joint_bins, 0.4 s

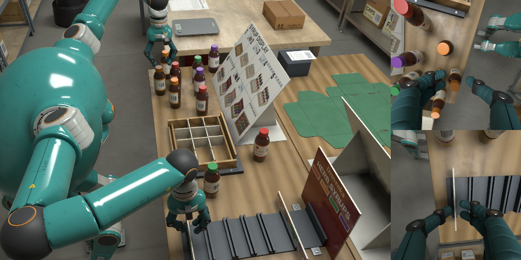R joints 136 124 -106 127 98 -84 29, 368 -431 89, 8 1 -100, 100 1 8, 14, tips 0 -16 145, 12 15 147, -12 15 147. L joints 141 92 -86 132 -61 91 -100, 363 225 182, 0 0 -100, -98 -18 0, 37, tips 0 28 146, 12 -26 147, -12 -26 147. Torso joints 366. Base. Camera 291 -908 856, 13 73 -67, 99 -17 1

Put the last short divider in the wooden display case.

128 130 127 129 126 129 128 28 128 128 128 128 128 128 128 128 128 128 128 128 128 128 128 128 75 128 128 128 128 128 128 128 128 128 128 128 128 128
